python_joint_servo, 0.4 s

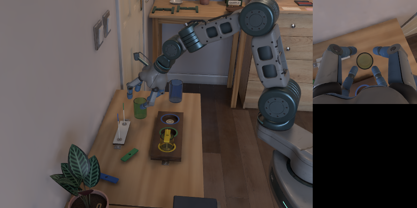R joints 60 -30 15 111 -2 23 133, 571 -384 89, 46 -24 -86, -86 -35 -37, 65, tips 0 -42 158, 42 0 157, 0 42 158, -43 0 158. Torso joints 514. Base. Camera 571 705 714, -5 -85 -52, -100 5 0
arm.servo_j([1.049, -0.521, 0.258, 1.933, -0.028, 0.409, 2.328])
arm.gripper.move(0.065)
arm.move_thumb(0.000, -0.042, 0.158)
arm.move_index(0.042, 0.000, 0.157)
arm.move_middle(0.000, 0.042, 0.158)
arm.move_ring(-0.043, 0.000, 0.158)
torso.move(0.514)
base.move(0.000, 0.000, 0.000)

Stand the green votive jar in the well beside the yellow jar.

arm.servo_j([1.083, -0.572, 0.328, 1.963, -0.018, 0.307, 2.337])
